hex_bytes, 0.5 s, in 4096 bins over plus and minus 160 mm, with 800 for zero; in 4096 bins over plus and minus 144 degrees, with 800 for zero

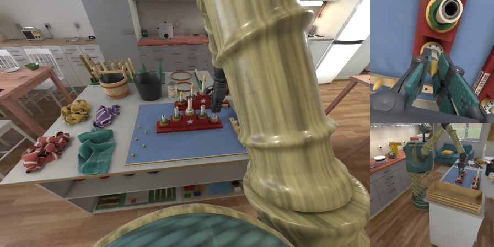R 175 462 621, 0 100 0, -3 0 100, 14. Base. Head -20 43. Camera 593, 0 68 73, 100 0 0

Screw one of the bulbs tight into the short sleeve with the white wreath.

80D8057F5801801952E86800800800800800
